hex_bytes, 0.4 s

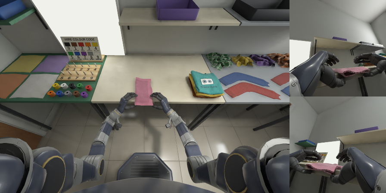R 53 634 411, -82 27 51, 0 -88 47, 60, tips 15 10 125, 21 84 125, 4 84 125, -13 85 122, -27 87 109. L -65 635 411, 82 27 50, 0 88 -47, 61, tips 15 -9 125, 21 -85 126, 4 -85 125, -12 -85 122, -26 -84 111. Base. Head 0 55. Camera 1407, 0 82 57, 100 0 0

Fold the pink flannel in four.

8928A08318008008006D17FF82E8008017EA8007FF7ED7FF8007B18007FF7AB80188376082D8008008006708027D78017FF81780080080E80080183980080082F802800800800800800
